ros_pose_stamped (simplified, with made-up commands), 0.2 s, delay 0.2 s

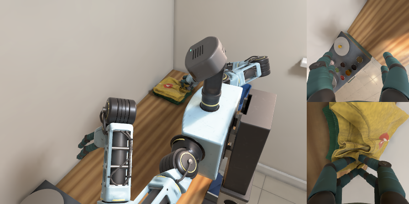R 346 -570 76, 63 -27 -73, 78 14 61, 0, tips 18 -10 128, 19 6 127, -19 6 127, -19 -4 127. L 297 311 401, 42 3 -91, -74 -56 -37, 112, tips 19 66 131, 19 -66 131, -19 -66 131, -19 67 131. Base. Camera -82 653 987, 37 -68 -63, -89 -45 -4
right_pose: {position: {x: 0.3462, y: -0.5702, z: 0.0762}, orientation: {x: 0.641, y: 0.674, z: 0.127, w: 0.344}}
right_gripper: {position: 0.0002}
right_thumb: {thumb_x: 0.0185, thumb_y: -0.0099, thumb_z: 0.1278}
right_index: {index_x: 0.0186, index_y: 0.0065, index_z: 0.1272}
right_middle: {middle_x: -0.0186, middle_y: 0.0060, middle_z: 0.1270}
right_ring: {ring_x: -0.0186, ring_y: -0.0045, ring_z: 0.1267}
left_pose: {position: {x: 0.2972, y: 0.3111, z: 0.4015}, orientation: {x: -0.863, y: 0.456, z: -0.185, w: 0.115}}
left_gripper: {position: 0.1117}
left_thumb: {thumb_x: 0.0191, thumb_y: 0.0655, thumb_z: 0.1309}
left_index: {index_x: 0.0186, index_y: -0.0658, index_z: 0.1311}
left_middle: {middle_x: -0.0186, middle_y: -0.0662, middle_z: 0.1309}
left_ring: {ring_x: -0.0186, ring_y: 0.0666, ring_z: 0.1313}
base: {forward: 0.0000, left: 0.0000, turn_left: 0.000}

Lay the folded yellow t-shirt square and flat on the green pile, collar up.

right_pose: {position: {x: 0.3503, y: -0.5704, z: 0.0789}, orientation: {x: 0.641, y: 0.674, z: 0.128, w: 0.344}}
right_gripper: {position: 0.0229}
right_thumb: {thumb_x: 0.0185, thumb_y: -0.0184, thumb_z: 0.1309}
right_index: {index_x: 0.0186, index_y: 0.0188, index_z: 0.1311}
right_middle: {middle_x: -0.0186, middle_y: 0.0180, middle_z: 0.1310}
right_ring: {ring_x: -0.0186, ring_y: -0.0185, ring_z: 0.1307}
left_pose: {position: {x: 0.2972, y: 0.3109, z: 0.4015}, orientation: {x: -0.863, y: 0.456, z: -0.185, w: 0.114}}
left_thumb: {thumb_x: 0.0190, thumb_y: 0.0657, thumb_z: 0.1309}
left_index: {index_x: 0.0186, index_y: -0.0660, index_z: 0.1314}
left_middle: {middle_x: -0.0186, middle_y: -0.0656, middle_z: 0.1312}
left_ring: {ring_x: -0.0186, ring_y: 0.0665, ring_z: 0.1314}
